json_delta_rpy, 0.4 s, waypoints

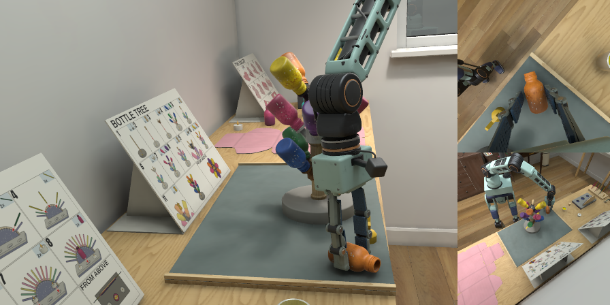R 316 491 41, -10 2 -100, 25 97 0, 54. Base. Camera 59 1218 458, 55 -79 -28, -83 -55 -8

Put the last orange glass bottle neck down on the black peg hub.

{"arm": {"position": {"x": 3.6, "y": -0.2, "z": 0.0}, "rotation": {"roll": 5.5, "pitch": 18.2, "yaw": 1.0}, "grip": 0.24}}
